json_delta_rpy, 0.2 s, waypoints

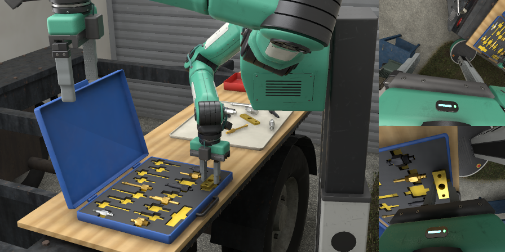R 255 -91 47, 0 2 -100, -95 33 0, 30. L 389 560 550, 0 0 -100, 0 -100 0, 110. Base. Camera 64 1437 827, 15 -92 -37, -99 -15 -4

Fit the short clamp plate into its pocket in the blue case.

{"right": {"position": {"x": 0.0, "y": 0.0, "z": -4.0}, "rotation": {"roll": 0.1, "pitch": 0.0, "yaw": 0.0}, "grip": 0.00}, "left": {"position": {"x": 0.2, "y": -0.3, "z": 0.2}, "rotation": {"roll": 0.1, "pitch": -0.1, "yaw": 0.0}}, "base": {"forward": 0.0, "left": -0.1, "turn_left": 0.0}}
